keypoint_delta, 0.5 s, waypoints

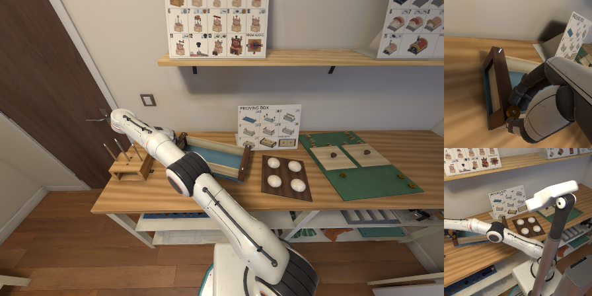R -312 603 615, 0 100 0, 79 0 62, 25, tips 20 42 176, 34 88 178, 9 89 178, -15 61 79, -31 59 72. Base. Head 0 44. Camera 1614, 0 70 72, 100 0 0

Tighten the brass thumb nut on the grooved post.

R500494497519501483482501521t501499500i500504500m500503499r500496510l501496509 B500500500
